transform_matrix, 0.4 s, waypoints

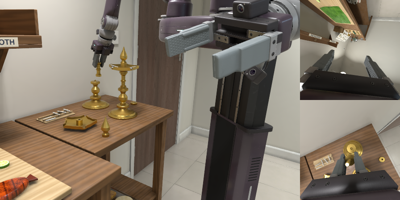R 320 -512 229, 20 -40 -90, -91 -42 -2, 27. L 292 428 377, 94 13 -31, -18 98 -13, 94. Base. Camera 447 713 403, -31 -91 -28, -95 30 5
right matrix: 0.370 -0.907 0.200 0.320 -0.817 -0.421 -0.395 -0.512 0.443 -0.017 -0.896 0.229; gripper: 0.027
left matrix: -0.284 -0.175 0.943 0.292 -0.172 0.977 0.129 0.428 -0.943 -0.126 -0.308 0.377; gripper: 0.094
base: 0.000 0.000 0.000

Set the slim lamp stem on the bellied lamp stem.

right matrix: 0.369 -0.909 0.195 0.318 -0.813 -0.417 -0.406 -0.518 0.451 -0.009 -0.893 0.220; gripper: 0.017
left matrix: -0.285 -0.176 0.942 0.293 -0.174 0.976 0.130 0.428 -0.942 -0.127 -0.309 0.376
